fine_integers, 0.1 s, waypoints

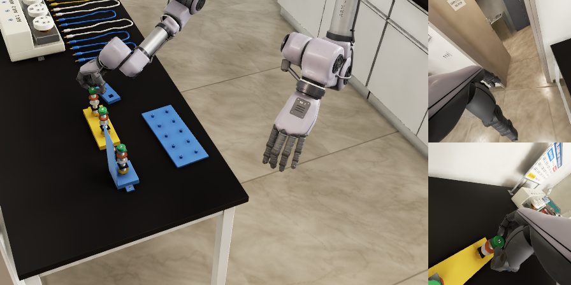R 349 -454 125, 0 0 -100, -3 -100 0, 13, tips 15 26 108, 23 65 110, 5 43 75, -11 40 67, -27 38 59. L 494 296 420, 0 0 -100, -100 0 0, 96, tips 15 12 123, 26 -105 124, 5 -106 125, -16 -106 122, -40 -102 103. Base. Camera 1338 602 1285, -62 -36 -70, -55 84 5
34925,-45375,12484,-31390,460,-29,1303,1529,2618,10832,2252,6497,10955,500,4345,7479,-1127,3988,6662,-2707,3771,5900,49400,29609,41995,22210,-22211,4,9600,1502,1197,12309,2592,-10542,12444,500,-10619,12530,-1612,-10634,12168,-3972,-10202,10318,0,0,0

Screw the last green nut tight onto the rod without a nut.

34845,-45283,12489,-31384,539,-73,600,1533,3285,10832,2182,6310,10946,500,4271,7428,-1131,4011,6699,-2741,3783,5880,49431,29624,41942,22211,-22221,4,9600,1500,1194,12310,2592,-10540,12445,500,-10616,12531,-1611,-10633,12168,-3972,-10201,10319,-11,21,0
